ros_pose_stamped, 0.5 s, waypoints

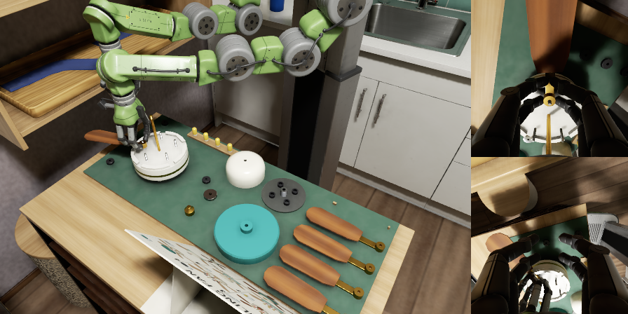R 555 -229 173, 0 0 -100, -100 -6 0, 31, tips 18 -23 147, 18 24 147, -18 23 146, -18 -24 147. L 600 -70 102, 0 -1 -100, -80 -60 1, 0, tips 18 7 146, 18 -9 146, -18 -16 146, -18 17 146. Base. Camera 812 760 786, -41 -59 -69, -81 59 -3
right_pose: {position: {x: 0.5553, y: -0.2292, z: 0.1727}, orientation: {x: -0.727, y: 0.686, z: 0.000, w: 0.002}}
right_gripper: {position: 0.0315}
right_thumb: {thumb_x: 0.0184, thumb_y: -0.0234, thumb_z: 0.1466}
right_index: {index_x: 0.0184, index_y: 0.0240, index_z: 0.1466}
right_middle: {middle_x: -0.0184, middle_y: 0.0233, middle_z: 0.1465}
right_ring: {ring_x: -0.0184, ring_y: -0.0238, ring_z: 0.1470}
left_pose: {position: {x: 0.6005, y: -0.0697, z: 0.1017}, orientation: {x: 0.895, y: -0.446, z: 0.003, w: 0.005}}
left_gripper: {position: 0.0005}
left_thumb: {thumb_x: 0.0184, thumb_y: 0.0073, thumb_z: 0.1457}
left_index: {index_x: 0.0184, index_y: -0.0092, index_z: 0.1460}
left_middle: {middle_x: -0.0184, middle_y: -0.0157, middle_z: 0.1461}
left_ring: {ring_x: -0.0184, ring_y: 0.0165, ring_z: 0.1463}
base: {forward: 0.0000, left: 0.0000, turn_left: 0.000}

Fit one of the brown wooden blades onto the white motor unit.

right_pose: {position: {x: 0.5554, y: -0.2292, z: 0.1726}, orientation: {x: -0.727, y: 0.686, z: -0.001, w: 0.001}}
right_gripper: {position: 0.0313}
right_thumb: {thumb_x: 0.0184, thumb_y: -0.0239, thumb_z: 0.1463}
right_index: {index_x: 0.0184, index_y: 0.0241, index_z: 0.1465}
right_middle: {middle_x: -0.0184, middle_y: 0.0233, middle_z: 0.1467}
right_ring: {ring_x: -0.0184, ring_y: -0.0234, ring_z: 0.1466}
left_pose: {position: {x: 0.6009, y: -0.0695, z: 0.0990}, orientation: {x: 0.895, y: -0.447, z: 0.005, w: 0.006}}
left_gripper: {position: 0.0068}
left_thumb: {thumb_x: 0.0184, thumb_y: 0.0098, thumb_z: 0.1460}
left_index: {index_x: 0.0184, index_y: -0.0128, index_z: 0.1461}
left_middle: {middle_x: -0.0184, middle_y: -0.0190, middle_z: 0.1467}
left_ring: {ring_x: -0.0184, ring_y: 0.0193, ring_z: 0.1470}
base: {forward: -0.0002, left: 0.0001, turn_left: 0.000}
